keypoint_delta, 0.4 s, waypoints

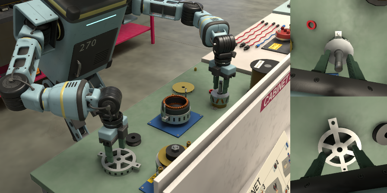R -134 728 855, 0 100 0, 44 0 90, 68. L 294 702 1219, 0 100 1, 57 1 -82, 42. Base. Camera 784, -2 51 86, 100 5 0

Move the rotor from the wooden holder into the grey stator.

R500500500 L500500500479500531522501470 B500500500
